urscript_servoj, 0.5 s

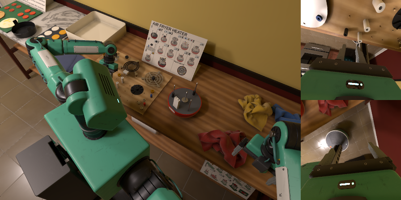R joints 13 116 17 122 -52 100 -144, 350 -406 1286, 0 0 -100, 0 -100 0, 110. L joints 91 90 -104 117 103 -95 47, 341 467 964, -39 -15 -91, 36 -93 0, 32. Torso joints 676. Base. Camera -10 -323 1887, 40 43 -81, 74 -67 1
servoj([0.2351, 2.0221, 0.2920, 2.1227, -0.8991, 1.7533, -2.5126]) # right
rq_move(0) # right
servoj([1.5808, 1.5650, -1.8119, 2.0398, 1.7895, -1.6545, 0.8278]) # left
rq_move(182) # left
set_torso([0.676])
set_base([0.000, 0.000, 0.0000])

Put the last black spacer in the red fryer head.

servoj([0.2350, 2.0231, 0.2929, 2.1219, -0.8986, 1.7538, -2.5130]) # right
servoj([1.5206, 1.6005, -1.8439, 2.0135, 1.7254, -1.6002, 0.7120]) # left
set_base([0.000, 0.000, -0.0002])
